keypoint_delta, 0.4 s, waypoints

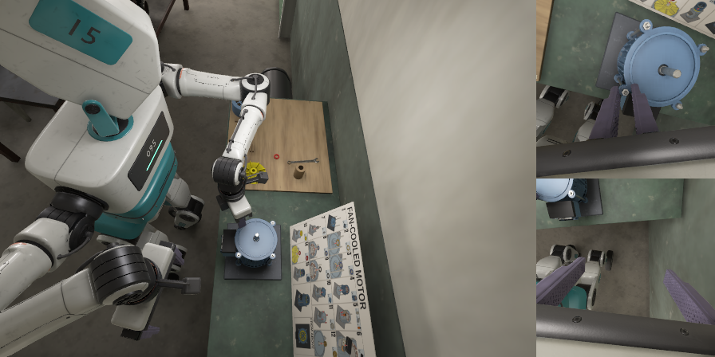R -157 661 60, 0 100 0, -22 0 -97, 128. L -8 837 289, 12 99 -12, 44 -16 -88, 19. Base. Camera 1019, 8 88 46, 100 -9 0

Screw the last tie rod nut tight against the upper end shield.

R500500500 L500500501499502512500498485 B500500500
